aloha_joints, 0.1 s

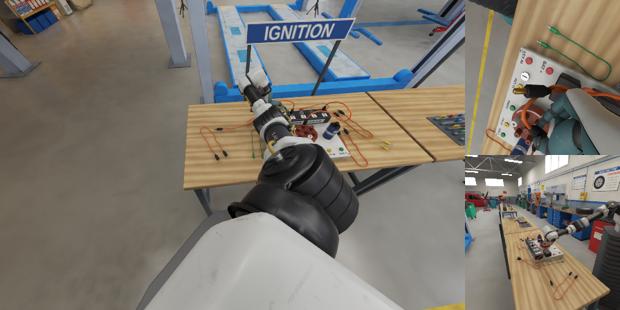R joints 36 49 39 7 -112 -72, 203 -703 220, -88 -39 -26, 15 30 -94, 3, tips 11 34 124, 17 58 126, 7 45 63, -10 43 56, -22 42 51. Torso joints 445. Base. Head -52 55. Camera 36 -64 736, 35 -45 -82, -79 -61 0
[0.623, 0.853, 0.679, 0.126, -1.962, -1.262, 0.03, 0.011, 0.034, 0.124, 0.017, 0.058, 0.126, 0.007, 0.045, 0.063, -0.010, 0.043, 0.056, -0.022, 0.042, 0.051, 0.445, 0.000, 0.000, 0.000, -0.913, 0.961]

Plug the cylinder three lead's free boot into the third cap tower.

[0.478, 0.854, 0.870, 0.108, -1.961, -1.456, 0.00, 0.017, 0.063, 0.112, 0.022, 0.026, 0.110, 0.007, 0.045, 0.063, -0.010, 0.043, 0.056, -0.021, 0.041, 0.051, 0.445, 0.000, 0.000, 0.000, -0.912, 0.961]
